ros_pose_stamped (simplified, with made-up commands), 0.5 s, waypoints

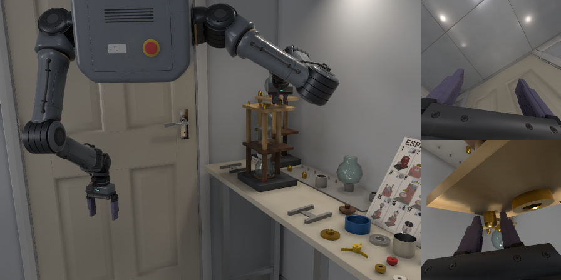R 428 -480 1150, 76 -7 -64, 9 100 0, 33. L 200 214 746, 0 0 -100, 34 94 0, 94. Base. Camera -1199 -258 1357, 97 4 -22, 3 -100 -2
right_pose: {position: {x: 0.4280, y: -0.4805, z: 1.1497}, orientation: {x: 0.040, y: 0.905, z: -0.018, w: 0.422}}
right_gripper: {position: 0.0326}
left_pose: {position: {x: 0.1997, y: 0.2145, z: 0.7463}, orientation: {x: -0.173, y: -0.985, z: -0.001, w: 0.001}}
left_gripper: {position: 0.0940}
base: {forward: 0.0000, left: 0.0000, turn_left: 0.000}

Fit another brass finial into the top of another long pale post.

right_pose: {position: {x: 0.3951, y: -0.4800, z: 1.1772}, orientation: {x: 0.039, y: 0.906, z: -0.019, w: 0.421}}
left_pose: {position: {x: 0.1997, y: 0.2148, z: 0.7464}, orientation: {x: -0.173, y: -0.985, z: -0.001, w: 0.001}}
